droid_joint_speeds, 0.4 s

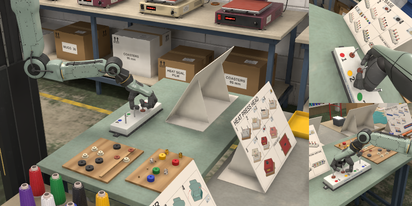R joints -31 -5 101 6 -60 -10, 458 270 41, 0 0 -100, 77 64 0, 17, tips 22 31 129, 23 82 131, 8 53 93, -14 49 79. Torso joints 836. Base. Camera 1587 -1248 988, -52 74 -43, 82 57 -2

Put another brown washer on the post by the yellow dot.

[0.13, 0.02, 0.32, 0.07, -0.35, -0.09, 0.85, 0.000, 0.000, 0.000, 0.000, 0.000, 0.000, 0.000, -0.001, -0.003, 0.000, 0.000, 0.000, 0.000, 0.000, 0.000, 0.000]
